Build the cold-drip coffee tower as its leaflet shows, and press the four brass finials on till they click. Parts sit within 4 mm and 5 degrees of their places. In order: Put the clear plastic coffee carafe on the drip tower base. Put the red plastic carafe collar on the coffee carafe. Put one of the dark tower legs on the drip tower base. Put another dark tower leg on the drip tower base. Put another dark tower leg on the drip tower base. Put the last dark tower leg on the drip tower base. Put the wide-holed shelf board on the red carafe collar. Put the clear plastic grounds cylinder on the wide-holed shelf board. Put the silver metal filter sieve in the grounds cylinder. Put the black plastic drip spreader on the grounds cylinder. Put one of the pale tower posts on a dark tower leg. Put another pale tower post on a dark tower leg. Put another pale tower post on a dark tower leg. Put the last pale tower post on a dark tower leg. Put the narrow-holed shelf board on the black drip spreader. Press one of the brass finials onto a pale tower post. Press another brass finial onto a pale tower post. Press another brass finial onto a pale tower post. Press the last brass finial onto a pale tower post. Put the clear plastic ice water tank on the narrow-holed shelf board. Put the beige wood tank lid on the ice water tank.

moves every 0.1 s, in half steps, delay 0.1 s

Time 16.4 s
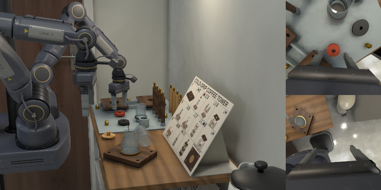C516 R453608575500600500498500400110e376536566 L468666755500600499442499419070e418547743

L500512498
hold
hold
L498498500
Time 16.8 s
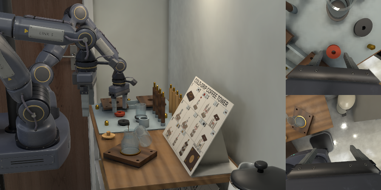C516 R453608575500600500498500400110e377536566 L468669755500600500442500419070e421549744

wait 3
L498498498
hold
hold
L500510498
L500520498502500500500
L498522500
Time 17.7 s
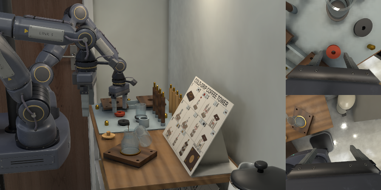C516 R453608575500600500498500400110e377536566 L468670754500600500442500419070e421549744

L498518500
L498512500
L498506500
L498502500
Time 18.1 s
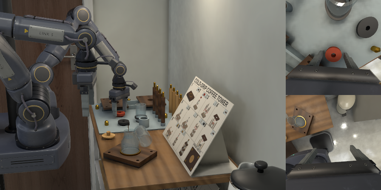C516 R453608575500600500498500400110e377536566 L468674754500600500442500419070e424552744

hold
L498500498500500500472
hold
hold
